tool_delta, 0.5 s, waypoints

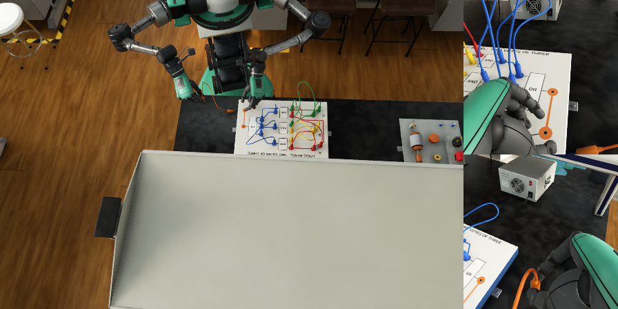R -218 1157 747, 49 87 3, 2 2 -100, 2, tips 15 33 124, 16 55 125, 7 45 63, -10 43 56, -22 42 51. L -47 1320 811, -51 83 -24, -40 2 92, 18, tips 15 -24 124, 15 -71 125, 7 -43 74, -10 -40 66, -21 -39 59. Base. Camera 1396, -8 92 39, 100 8 0

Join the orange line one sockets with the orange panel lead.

R517499380496457509498t502516495i503484493m500500500r500500500l500500500 L537523534511497481501t500500500i500500500m500500499r500499499l500500500 B500500500
